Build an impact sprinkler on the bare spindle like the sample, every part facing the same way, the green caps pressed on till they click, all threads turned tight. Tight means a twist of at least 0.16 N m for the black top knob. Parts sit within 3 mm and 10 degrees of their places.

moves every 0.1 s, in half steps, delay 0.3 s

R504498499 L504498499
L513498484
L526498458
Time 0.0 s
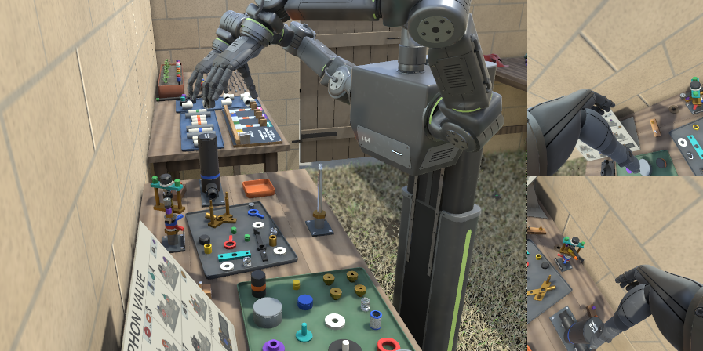C524 R460585586500600500412500452081t513490603i518589604m503590605r489590602l476588586e528559653 L483561480500600500588500548080t513510603i518411604m503410605r489410602l476412586e575522462

L543500428
R504498499 L555500404e559508439
L564500389e568514435
L569498382e572518433
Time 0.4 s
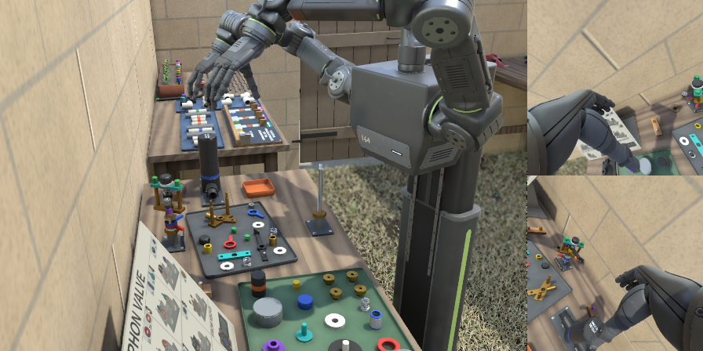C524 R460585586500600500412500452081t513490603i518589604m503590605r489590602l476588586e528559653 L485561476500600500588500548080t513510603i518411604m503410605r489410602l476412586e576522461

L569498380e574526434
L569498380e572530437
L569500380e571534441
L570500378e568538447
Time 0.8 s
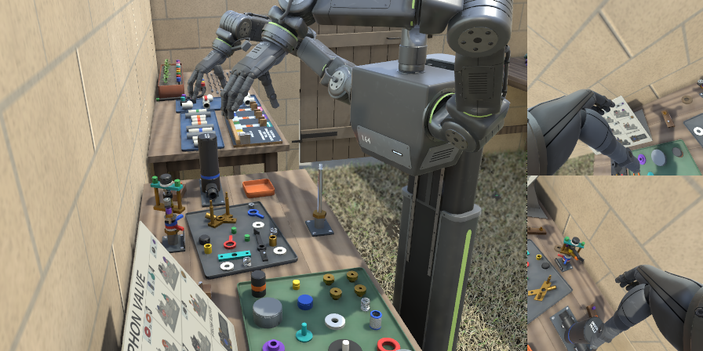C524 R460585586500600500412500452081t513490603i518589604m503590605r489590602l476588586e528559653 L494561459500600500588500547080t513510603i518411604m503410605r489410602l476412586e587524450

L570500378e565540450
L570500378e560542456
L569498382e555542461
L566498389e548540468
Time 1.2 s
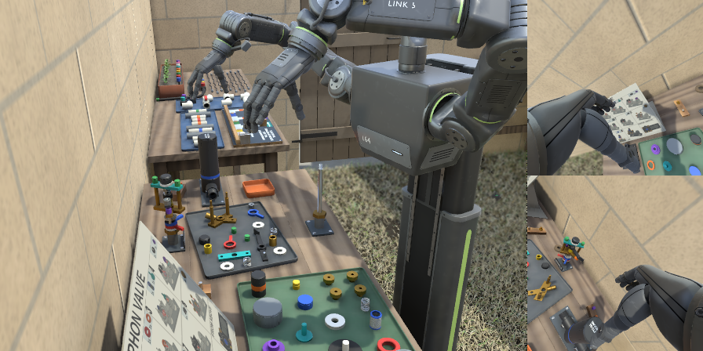C524 R460585586500600500412500452081t513490603i518589604m503590605r489590602l476588586e528559653 L506561436500600501588500547080t513510603i518411604m503410605r489410602l476412586e601531438

L558500400e539536474
L552500411e530530479
L537500435
L523498463
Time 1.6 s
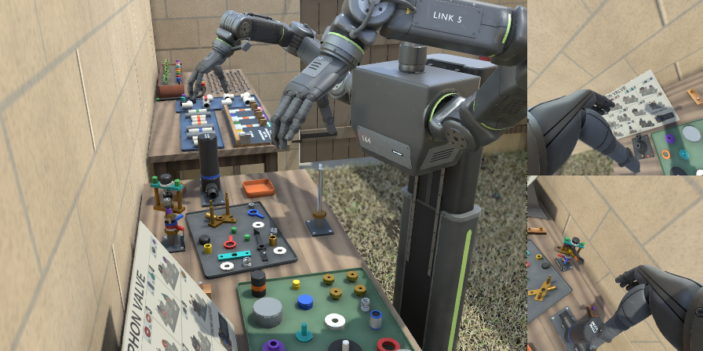C524 R460585586500600500412500452081t513490603i518589604m503590605r489590602l476588586e528559653 L515561420500600501588500547080t513510603i518411604m503410605r489410602l476412586e608536433

L511498486
hold
hold
hold
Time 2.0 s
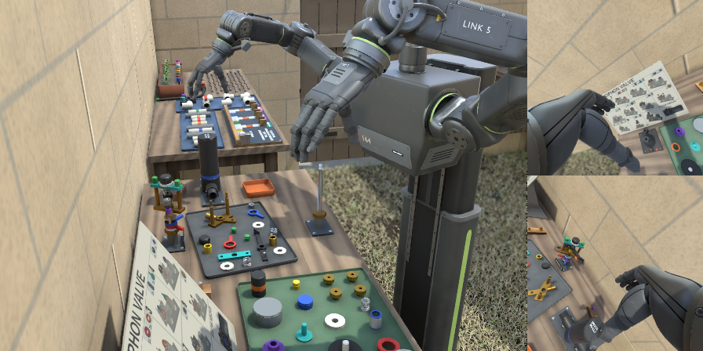C524 R460585586500600500412500452081t513490603i518589604m503590605r489590602l476588586e528559653 L521561410500600501588500547080t513510603i518411604m503410605r489410602l476412586e612540430

hold
L504498501
L506498501
hold
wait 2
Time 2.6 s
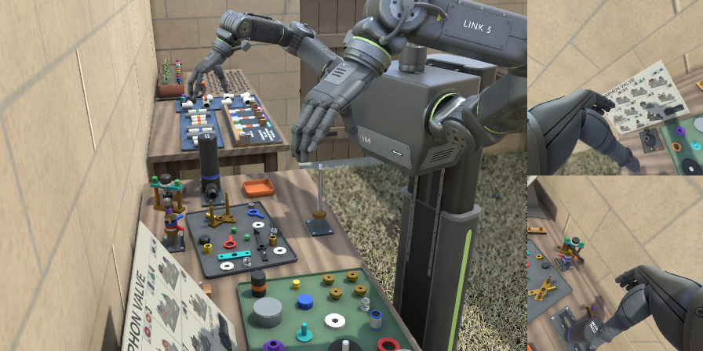C524 R460585586500600500412500452081t513490603i518589604m503590605r489590602l476588586e528559653 L521561409500600500588500548080t513510603i518411604m503410605r489410602l476412586e613540430

hold
R502494500 L502494500
R502482500e498482500 L502482500e500482500
R502464500e498464500 L502464500e500464500
R504446501e500448500 L502446502e500448500
R504434501e498438498 L504434501e498440502
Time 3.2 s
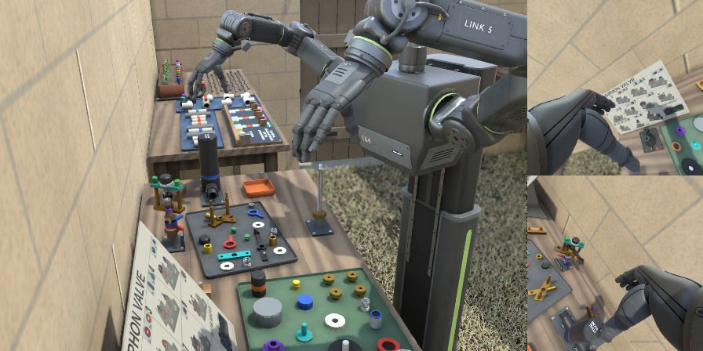C524 R460585586500600500412500452081t513490603i518589604m503590605r489590602l476588586e528559653 L521561410500600500588500548080t513510603i518411604m503410605r489410602l476412586e613540430

R504428501e498436498 L504428501e495438503
R502434502e498438498 L504434501e498440502
R502440502e500442500 L502440500e498442502
R502444500e500444500 L502444500e498444500
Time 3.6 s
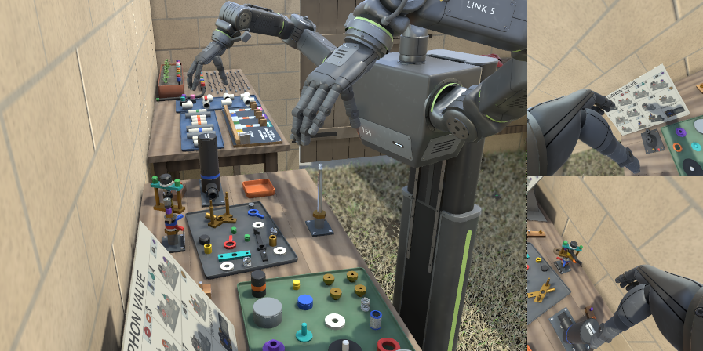C524 R460577586500600500412500452081t513490603i518589604m503590605r489590602l476588586e528552653 L521553410500600500588500548080t513510603i518411604m503410605r489410602l476412586e613533430

R504444501e500444500 L502444500e500444500
R504450501e500446500 L502450500e500446498
R504460501e500454502 L504462501e503452496
L504478501
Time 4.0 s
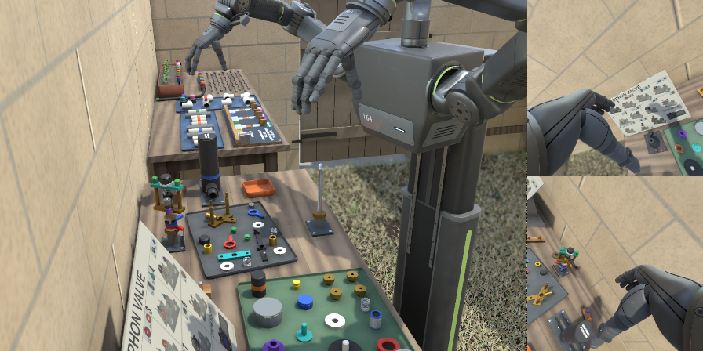C524 R460567586500600500412500452081t513490603i518589604m503590605r489590602l476588586e528542652 L521543410500600500588500548080t513510603i518411604m503410605r489410602l476412586e612524430

R502490500
hold
hold
hold
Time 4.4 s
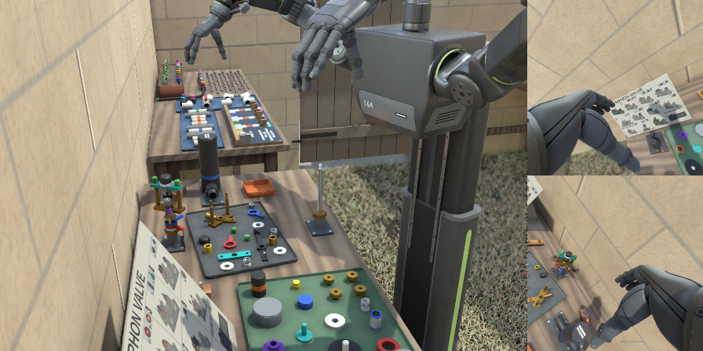C524 R460560586500600500412500452081t513490603i518589604m503590605r489590602l476588586e528535653 L521536410500600500588500548080t513510603i518411604m503410605r489410602l476412586e613516430

hold
B500501498
B498505486
B496512468
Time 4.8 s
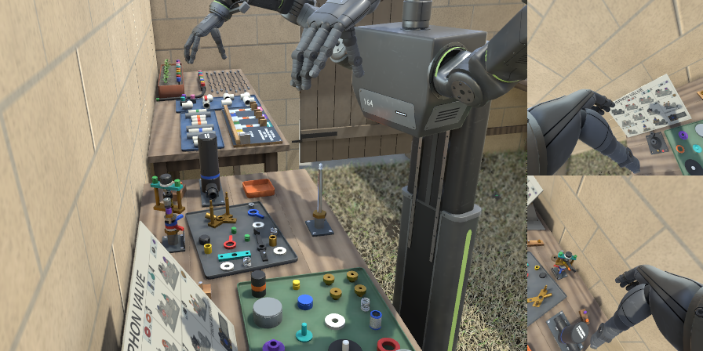C524 R460560586500600500412500452081t513490603i518589604m503590605r489590602l476588586e528535653 L521536410500600500588500548080t513510603i518411604m503410605r489410602l476412586e613516430

B494518452
L509498497 B493521445
B493520447
B494516457
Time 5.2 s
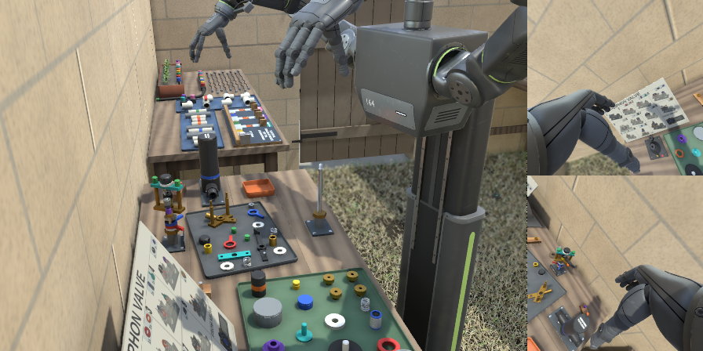C524 R464560592500600500409500458081t513490603i518589604m503590605r489590602l476588586e534534654 L515536413500600500591500542080t513510603i518411604m503410605r489410602l476412586e610516428

B497509475
hold
hold
hold
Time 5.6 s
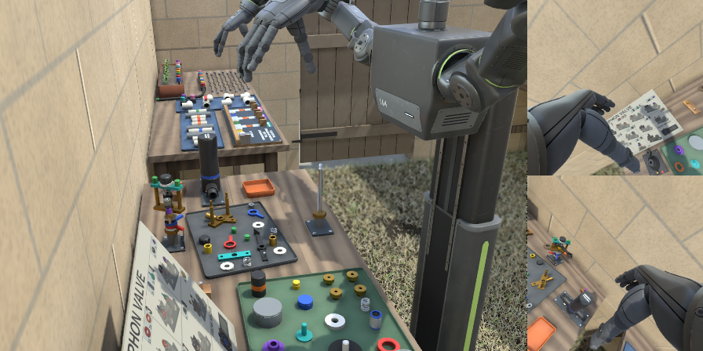C524 R479559604500600500404500471081t513490603i518589604m503590605r489590602l476588586e557535657 L504536419500600500596500529080t513510603i518411604m503410605r489410602l476412586e597515422

hold
hold
hold
hold
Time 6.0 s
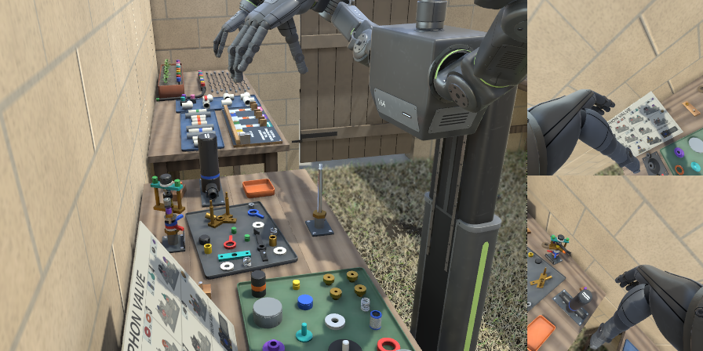C524 R478560606500600500404500472081t513490603i518589604m503590605r489590602l476588586e559534657 L501536421501600500596500528080t513510603i518411604m503410605r489410602l476412586e596515421

hold
hold
hold
hold
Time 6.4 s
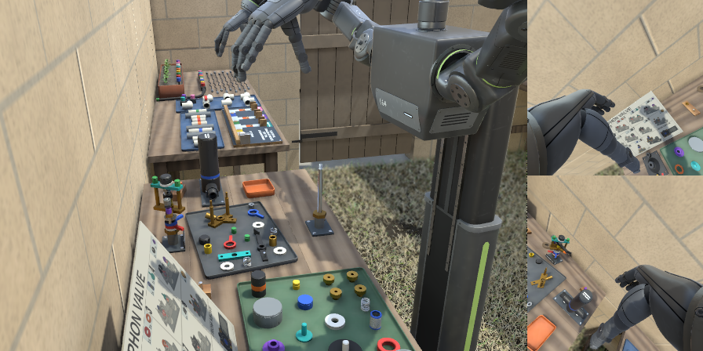C524 R479560605500600500404500472081t513490603i518589604m503590605r489590602l476588586e559534657 L502536420500600500596500528080t513510603i518411604m503410605r489410602l476412586e596515421

hold
hold
R502502500
R498514500496500499500
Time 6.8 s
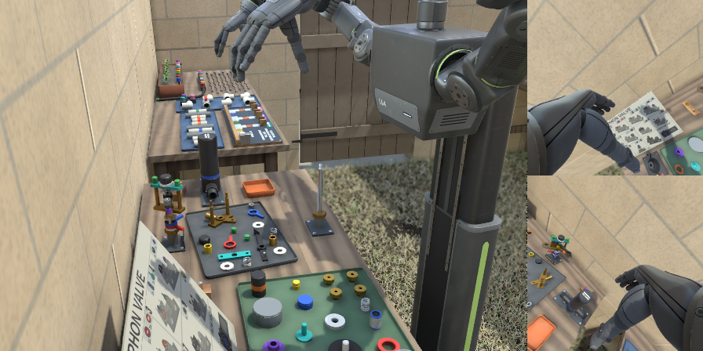C524 R479560605500600500404500472081t513490603i518589604m503590605r489590602l476588586e559534657 L502536420500600500596500528080t513510603i518411604m503410605r489410602l476412586e596515421

R492536497490498496500e486538508
R486564487483496493500e476568512
R479594468475492490500e458596509
R475618435472484487500e438618497
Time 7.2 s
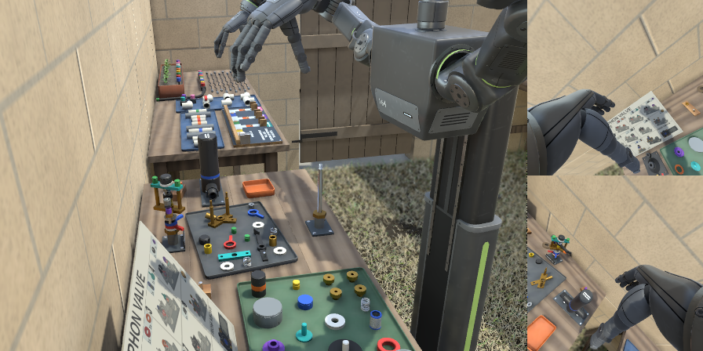C524 R478561605500600499404500471081t513490603i518589604m503590605r489590602l476588586e559535657 L502536420500600500596500528080t513510603i518411604m503410605r489410602l476412586e596515421

R476632390470474487500e416630482 Le498498502
R484636343474464487500e397632460
R498624299479452490500e378618432
R518606268487444496500e368594408
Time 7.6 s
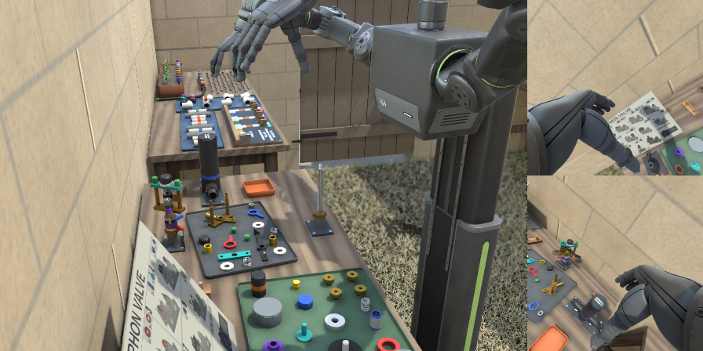C524 R475576599507599486406501466081t513490603i518589604m503590605r489590602l476588586e553548658 L502536421500600500596500528080t513510603i518411604m503410605r489410602l476412586e596515421

R537584259494438501500e368568392
R553564272499440506500e380540386
R564550302505444509500e397518391
R563536344506452511500e419500405
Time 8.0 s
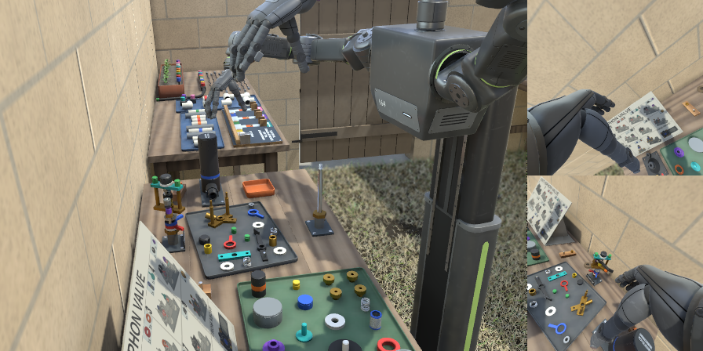C524 R474597567517596478418502443081t513490603i518589604m503590605r489590602l476588586e535568650 L502536421500600500596500528080t513510603i518411604m503410605r489410602l476412586e596515421

R553524391506464511500e442492425
R535514437505478509500
hold
R508502491500496502500
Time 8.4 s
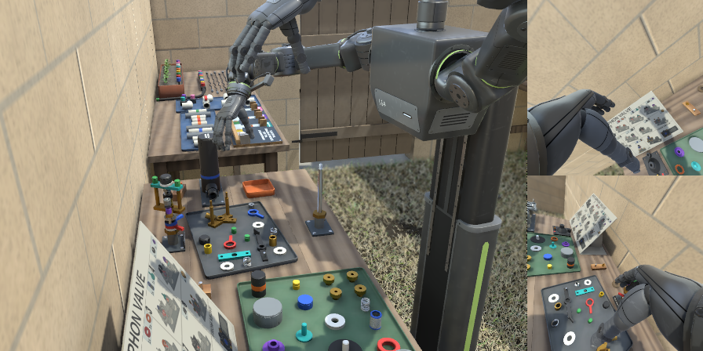C524 R484606534519597487441500419081t513490603i518589604m503590605r489590602l476588586e515572629 L502536420500600500596500528080t513510603i518411604m503410605r489410602l476412586e596515421

hold
hold
R502498502
hold
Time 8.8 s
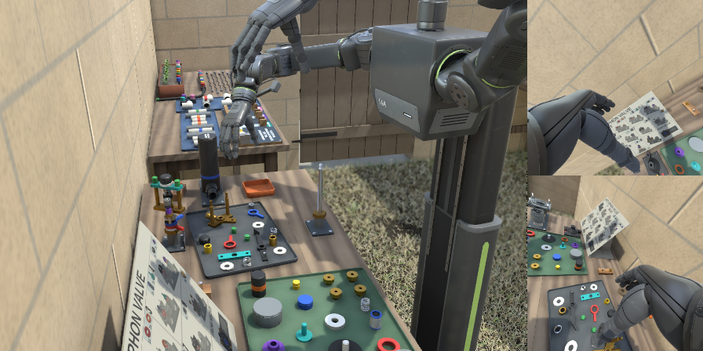C524 R486606530517598489445500417081t513490603i518589604m503590605r489590602l476588586e513572627 L502536420500600500596500528080t513510603i518411604m503410605r489410602l476412586e596515421

R502498502
hold
R503498505
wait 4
Rm500497500
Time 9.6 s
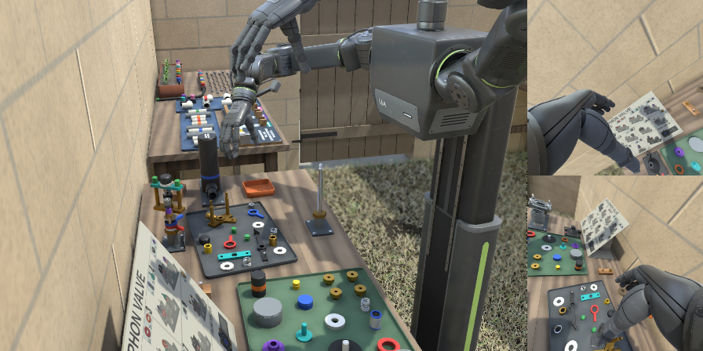C524 R486606531517598488445500417081t513490603i518589604m503590605r489590602l476588586e513572627 L502536420500600500596500528080t513510603i518411604m503410605r489410602l476412586e596515421

Ri498500500m500480498r500487501l500496502
Ri496500500m501457483r500463494l502476506
Ri496500500m502453463r502447471l505451493
Ri497500500m501470463r502459456l506450469
Rm501489477r502483463l504471462
Rr501497483l501493471
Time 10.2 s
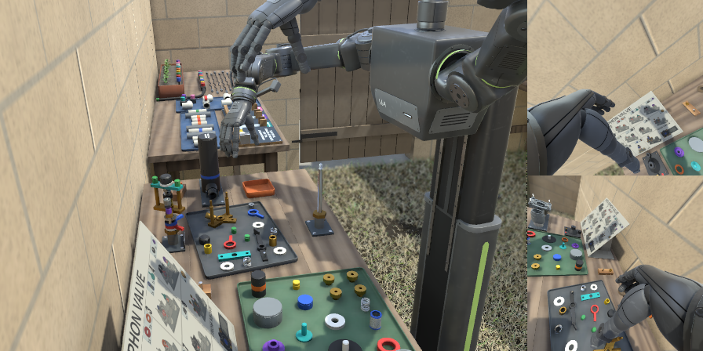C524 R486606531517598488445500417071t513490603i515589604m504557597r489564601l477573591e513572627 L502536420500600500596500528080t513510603i518411604m503410605r489410602l476412586e596515421

Rm500499495l500500490
Rt500501500i500499500r500499496l500501495
R501516504500492498500t500507501i500494501r500500496
R503538509499480496500t500510499i500489496
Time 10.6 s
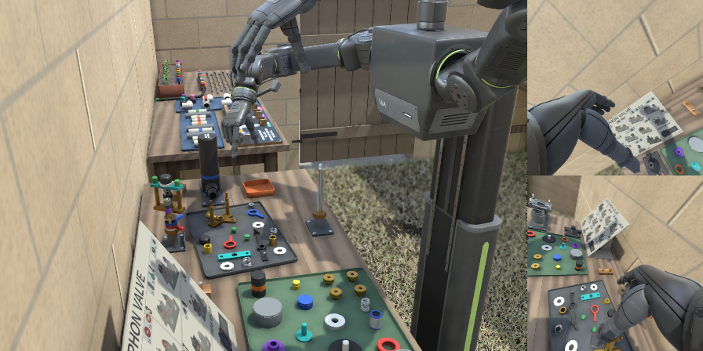C524 R486606531517598488445500417061t513489603i513589604m505537566r492534559l482532555e513572627 L502536420500600500596500528080t513510603i518411604m503410605r489410602l476412586e596515421

R502570513497464493500t500513494i500485489
R503596517495452491500t500513487i500487487
R503622521496440489500t500510488i500492491
R504640525494430487500t500503493
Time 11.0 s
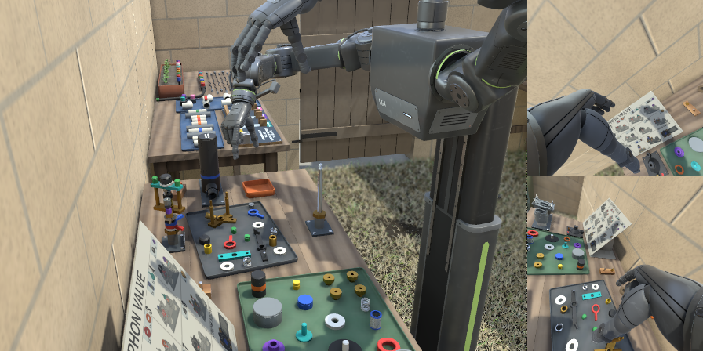C524 R486609531518598489448500415051t513496604i513582604m505537562r492534556l482533550e513573627 L502536420500600500596500528080t513510603i518411604m503410605r489410602l476412586e596515421

R504644525496428485500t500503497
R504638523496430487500t500505499i500496499
R505622519498438489500t500500499i500499500
R505606517499446492500t500501500
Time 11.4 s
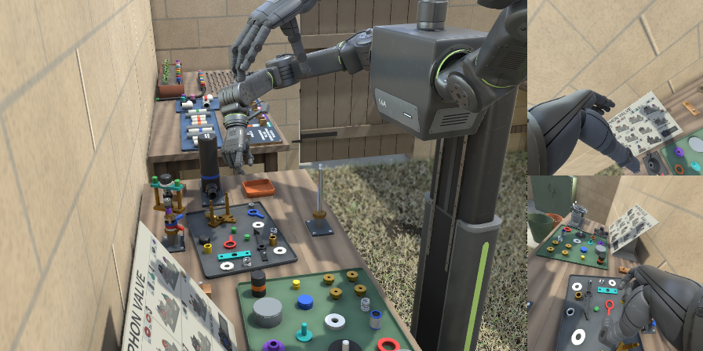C524 R487630535529596496482501402031t513509591i513568592m505537562r492534556l482533550e514584622 L502536420500600500596500528080t513510603i518411604m503410605r489410602l476412586e596515421

R506586513499456492500e489532431
R504570511501464494500i500501500e488518439
R503544509501476496500e487506455
hold
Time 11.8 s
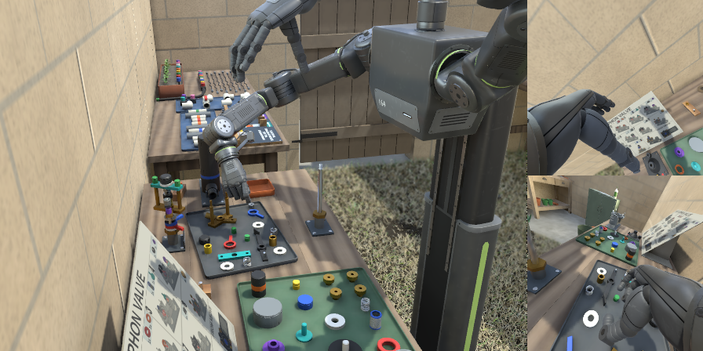C524 R487650538535593506516500401028t513511591i513566592m505537562r492534556l482533550e513593611 L502536420500600500596500528080t513510603i518411604m503410605r489410602l476412586e596515421

R502508502
hold
hold
hold
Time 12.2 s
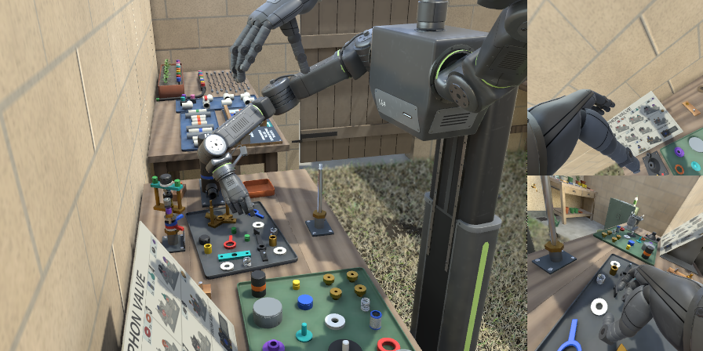C524 R487657539537592510528499404027t513512591i513567592m505537562r492534556l482533550e511594606 L502536420500600500596500528080t513510603i518411604m503410605r489410602l476412586e596515421

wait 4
R514514502500498502500
R528530503
R532546503
R530552503
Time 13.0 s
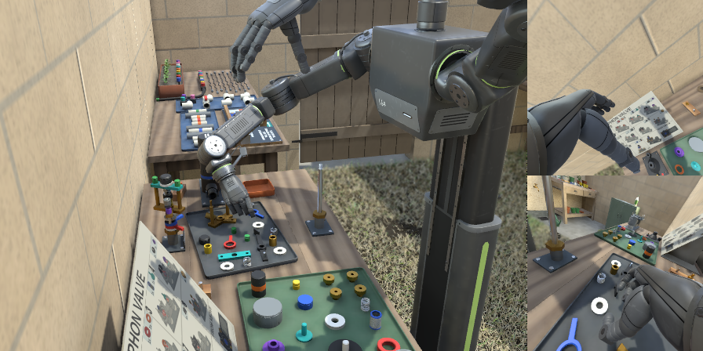C524 R487657539537592511529500404027t513512591i513567592m505537562r492534556l482533550e511594606 L502536420500600500596500528080t513510603i518411604m503410605r489410602l476412586e596515421

R518548503
R510540502
R504524501
R504512501
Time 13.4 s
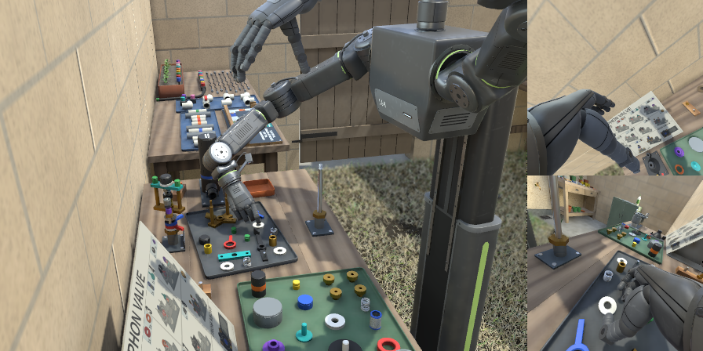C524 R491663539536593511530500404027t513512591i513567592m505537562r492534556l482533550e513596606 L502536420500600500596500528080t513510603i518411604m503410605r489410602l476412586e596515421

hold
hold
Rt500505500i500495500
hold
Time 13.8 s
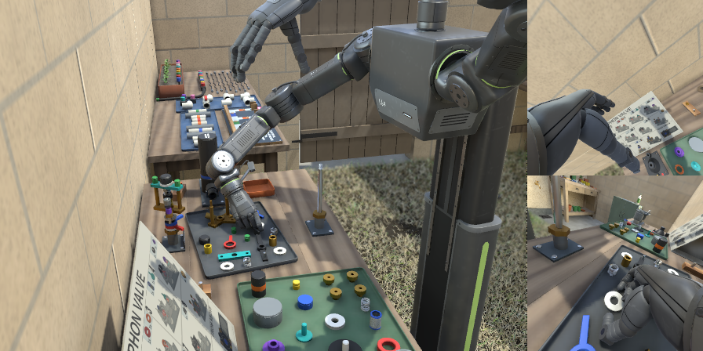C524 R492668539536593511530500404027t514512591i513567592m505537562r492534556l482533550e514599605 L502536420500600500596500528080t513510603i518411604m503410605r489410602l476412586e596515421

Ri501495500
Ri501495500
Ri501495500
Rt500501500i500495500
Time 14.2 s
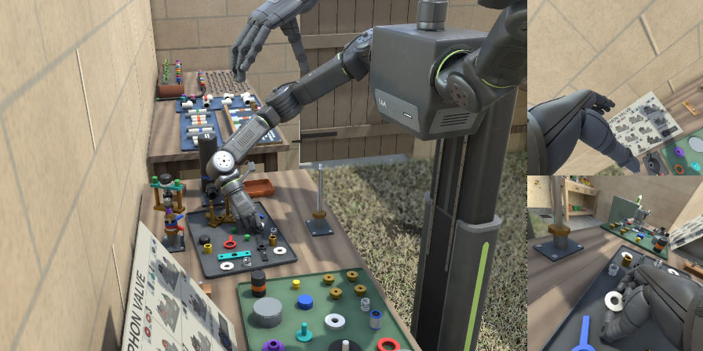C524 R492669539536593511530500404022t514515591i513563591m505537562r492534556l482533550e514599605 L502536420500600500596500528080t513510603i518411604m503410605r489410602l476412586e596515421

Rt499496500i500495500
Rt499500500i500499500
Rt500504499i501497498m500500498r500500498l501500499
Rt501508499i501496498m500500497l501500498
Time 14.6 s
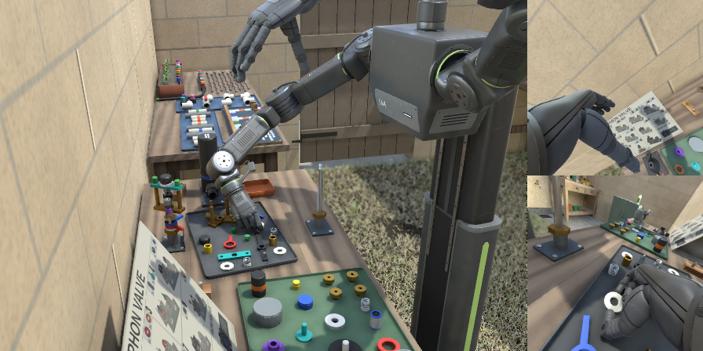C524 R492669539536593511530500404018t514516590i514558592m505537562r492534556l482533550e514599605 L502536420500600500596500528080t513510603i518411604m503410605r489410602l476412586e596515421

R502496502r500500497
R502486502t500505499m500500497l500500498
R504472501t500502499i500497499r500500498l500500498
R508456501m501500497r500500498
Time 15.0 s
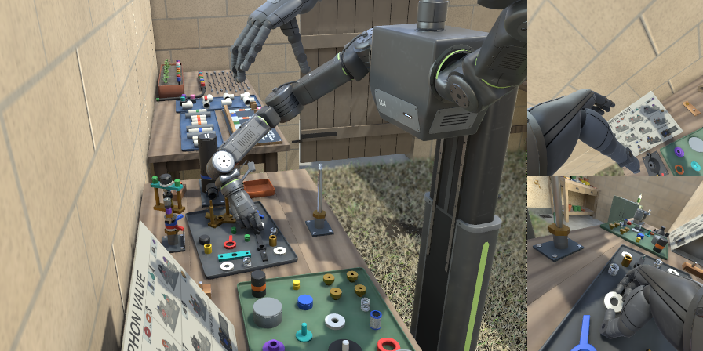C524 R492669539536593511530500404017t514518590i515557591m505537560r492534554l482533548e514599605 L502536420500600500596500528080t513510603i518411604m503410605r489410602l476412586e596515421

R514436500i500496499l500500498
R520414499r500501498l500501499e491460539
R529388499l500501499
R535366500t500503499i501495498
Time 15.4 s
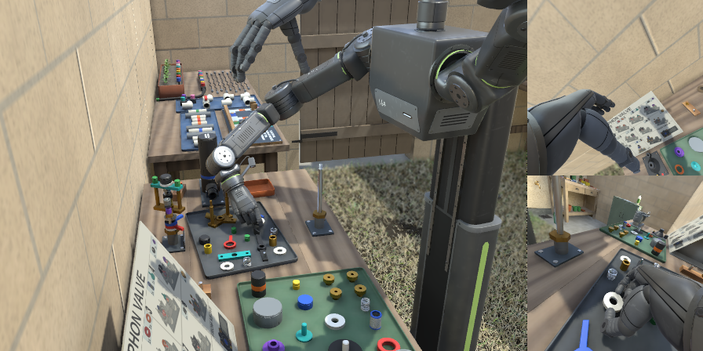C524 R493664539536593511529500404016t514519590i514558591m505537557r492534551l482533546e514598607 L502536420500600500596500528080t513510603i518411604m503410605r489410602l476412586e596515421

R541352499500500500500i501494498m500501499r500501499l500500499
R547344498t500504499m500501498r500501498l500501498e491430543
R561348498i501493497e491422541
R582362496t500505498i502492497m500500498e496428538
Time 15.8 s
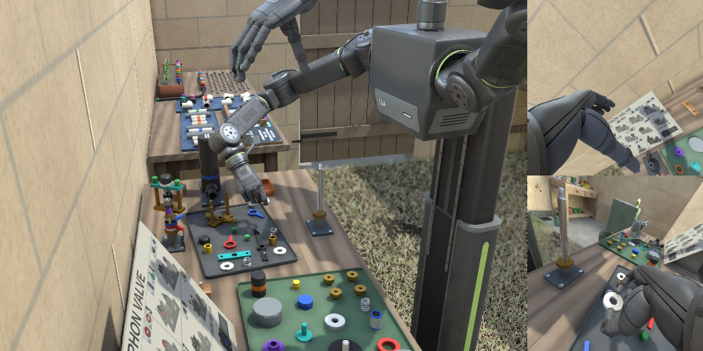C524 R497646539535593511529500404016t514519591i514558592m506537556r492535550l482534545e513590614 L502536420500600500596500528080t513510603i518411604m503410605r489410602l476412586e596515421

R604396496r499501499
R621436494i501492497
R623470495
R614490495
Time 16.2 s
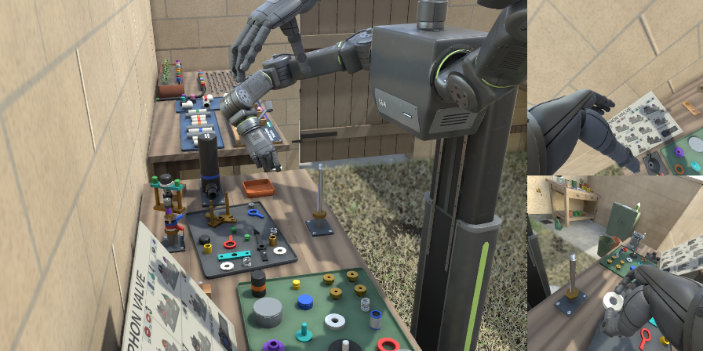C524 R509621538534593511529500404016t514519591i515558592m506537553r492536548l482535543e512577624 L502536420500600500596500528080t513510603i518411604m503410605r489410602l476412586e596515421

R596502494
R576510497
R551510497
R531508499t499504498i501493497r500500499
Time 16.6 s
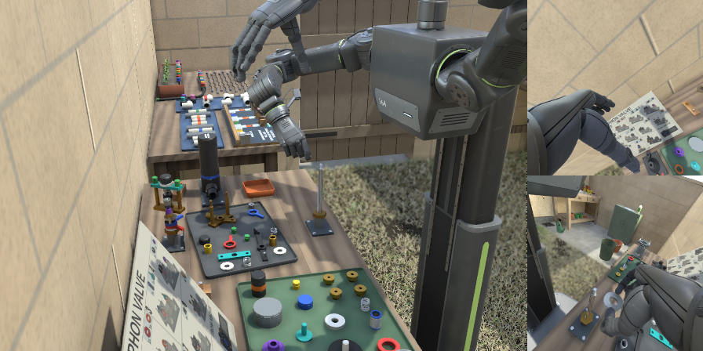C524 R526617537534593511529501404016t514519591i514558592m506537553r491536548l482535543e514576627 L502536420500600500596500528080t513510603i518411604m503410605r489410602l476412586e596515421

Rt499502499i501495498
Rt499501499i501496498m500500501r500500501l500499501
Rm500500502r500499502
Rt500501499
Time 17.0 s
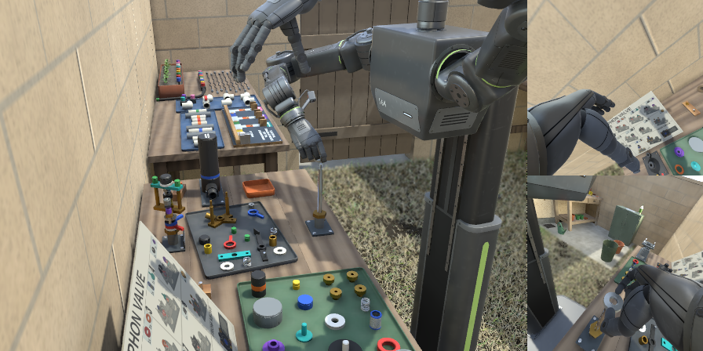C524 R534619536535593511529500404016t514519591i514558592m506537553r491536547l482535543e515577627 L502536420500600500596500528080t513510603i518411604m503410605r489410602l476412586e596515421

Rl501500501
R502502502
R502506502498502500500
R502508502
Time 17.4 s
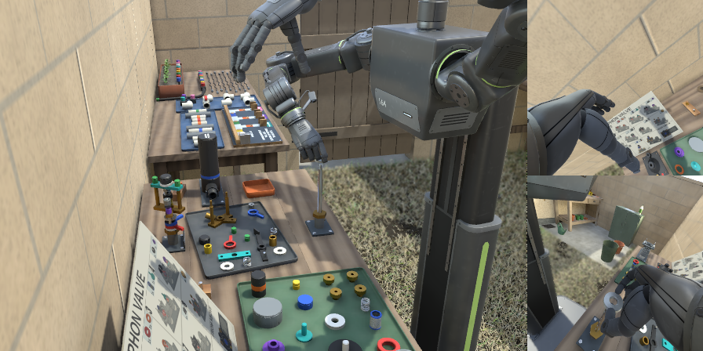C524 R534619536535593511529500404016t514519591i514558592m506537555r491535549l481534544e515578627 L502536420500600500596500528080t513510603i518411604m503410605r489410602l476412586e596515421

R502510502
R502510500
R502512500
R502514500
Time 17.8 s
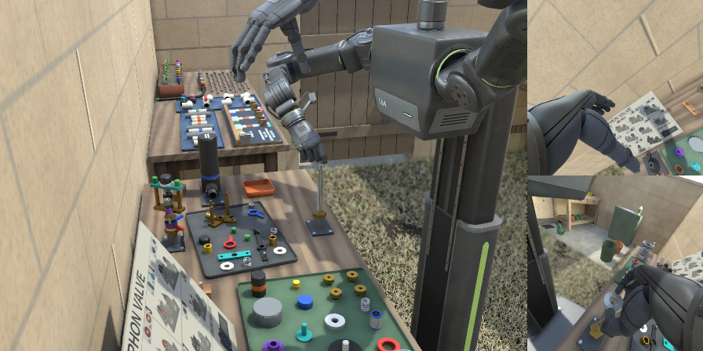C524 R534620536536593510529499404016t514519591i514558592m506537555r491535549l482534545e515578628 L502536420500600500596500528080t513510603i518411604m503410605r489410602l476412586e596515421

R502516500
R502520502
R502522502
R502528502
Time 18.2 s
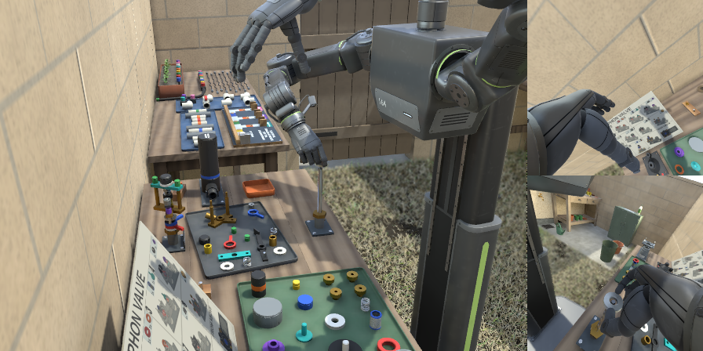C524 R534622536536593510529499404016t514519591i514558592m506537555r491535549l482534545e515579627 L502536420500600500596500528080t513510603i518411604m503410605r489410602l476412586e596515421

R502532502
R502540502m500500501r500500501
R502546502
R502556502
